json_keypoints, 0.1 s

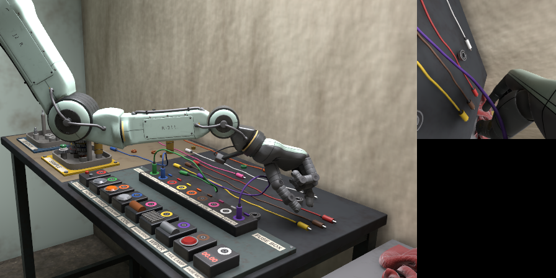R 307 -682 65, -32 -55 -77, 81 -59 9, 9, tips 19 36 149, 21 76 150, 8 53 89, -13 48 80. Base. Camera -654 -830 476, 89 36 -27, 38 -93 2
{"arm": {"points": [345.5, -616.1, 157.2, 295.4, -673.7, 63.5, 319.0, -690.9, 66.1], "thumb": [19.1, 35.9, 148.6], "index": [21.0, 76.0, 150.1], "middle": [8.2, 52.9, 89.2], "ring": [-13.3, 48.3, 79.6]}, "base": [0.0, 0.0, 0.000]}

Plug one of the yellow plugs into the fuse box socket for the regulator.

{"arm": {"points": [348.8, -613.2, 148.2, 295.6, -673.4, 57.9, 319.2, -690.8, 60.3], "thumb": [19.4, 35.5, 148.9], "index": [20.9, 75.8, 150.1], "middle": [8.2, 52.8, 89.2], "ring": [-13.3, 48.3, 79.3]}, "base": [-0.2, 0.0, 0.000]}
